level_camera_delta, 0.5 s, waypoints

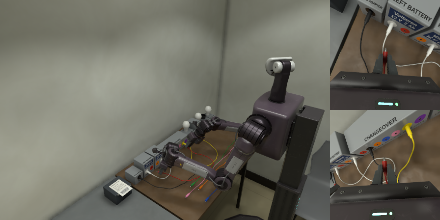R 148 1022 1406, -50 85 15, 77 37 52, 10. L -31 1051 1188, -31 94 16, 32 -6 95, 10. Base. Camera 1132, 0 47 88, 100 1 0

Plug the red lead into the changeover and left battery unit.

R410554449484464506490 L483526543502540498490 B500500500
